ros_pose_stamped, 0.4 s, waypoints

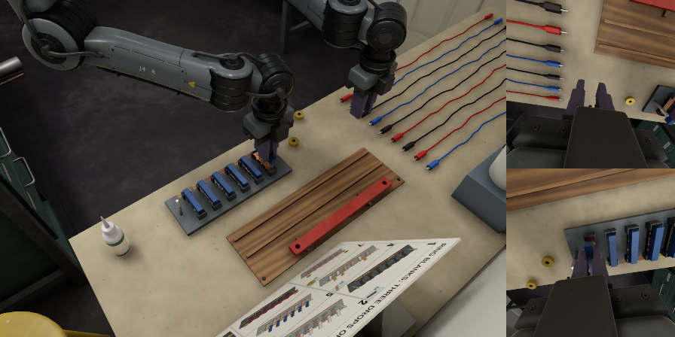R 291 103 65, 1 0 -100, 15 -99 1, 11. L 309 340 105, 0 0 -100, 15 -99 0, 22. Base. Camera 747 -177 710, -53 28 -80, 47 88 0
right_pose: {position: {x: 0.2915, y: 0.1027, z: 0.0649}, orientation: {x: 0.997, y: 0.075, z: 0.003, w: 0.002}}
right_gripper: {position: 0.0109}
left_pose: {position: {x: 0.3090, y: 0.3401, z: 0.1048}, orientation: {x: -0.997, y: -0.074, z: -0.001, w: 0.001}}
left_gripper: {position: 0.0219}
base: {forward: 0.0000, left: 0.0000, turn_left: 0.000}

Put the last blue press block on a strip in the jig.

right_pose: {position: {x: 0.2921, y: 0.1007, z: 0.0569}, orientation: {x: 0.997, y: 0.076, z: 0.000, w: 0.001}}
right_gripper: {position: 0.0000}
left_pose: {position: {x: 0.3093, y: 0.3399, z: 0.1048}, orientation: {x: -0.997, y: -0.074, z: -0.001, w: 0.000}}
base: {forward: -0.0002, left: 0.0002, turn_left: 0.000}
